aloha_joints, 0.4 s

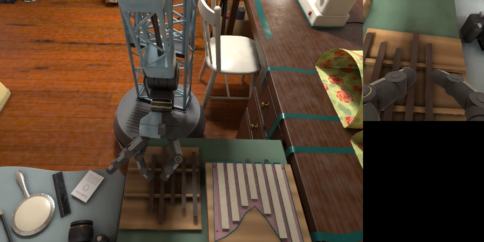R joints -24 78 6 119 15 -68 81, 614 260 75, 75 17 -64, 30 -95 9, 20, tips 0 -23 176, 30 124 157, 0 20 178, -30 125 157. Torso joints 772. Camera 852 397 706, -56 -16 -81, -30 95 2
[-0.422, 1.358, 0.111, 2.078, 0.258, -1.181, 1.407, 0.13, 0.000, -0.023, 0.176, 0.030, 0.124, 0.157, 0.000, 0.020, 0.178, -0.030, 0.125, 0.157, 0.772]

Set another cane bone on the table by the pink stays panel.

[-0.372, 1.368, 0.079, 2.058, 0.190, -1.172, 1.424, 0.13, 0.000, -0.023, 0.176, 0.030, 0.124, 0.158, 0.000, 0.020, 0.178, -0.030, 0.125, 0.157, 0.772]
